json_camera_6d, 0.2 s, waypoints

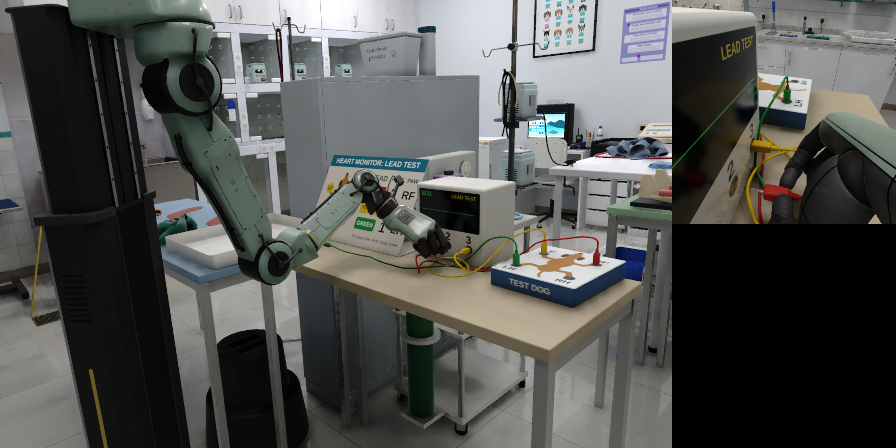R 264 77 1286, 50 74 46, 54 15 -83, 1, tips 23 41 129, 25 68 131, 8 54 76, -13 51 68. Base. Camera 436, -6 -97 -24
{"arm": {"position": [0.264, 0.077, 1.286], "rotation": [0.684, -0.656, 0.320, 0.535, 0.152, -0.831], "gripper": 0.001, "thumb": [0.023, 0.041, 0.129], "index": [0.025, 0.068, 0.131], "middle": [0.008, 0.054, 0.076], "ring": [-0.013, 0.051, 0.068]}, "base": [0.000, 0.000, 0.000]}

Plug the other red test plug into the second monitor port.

{"arm": {"position": [0.276, 0.073, 1.295], "rotation": [0.683, -0.657, 0.320, 0.536, 0.152, -0.830], "gripper": 0.000, "thumb": [0.025, 0.063, 0.117], "index": [0.029, 0.047, 0.118], "middle": [0.008, 0.054, 0.076], "ring": [-0.013, 0.052, 0.068]}, "base": [0.000, 0.000, 0.001]}
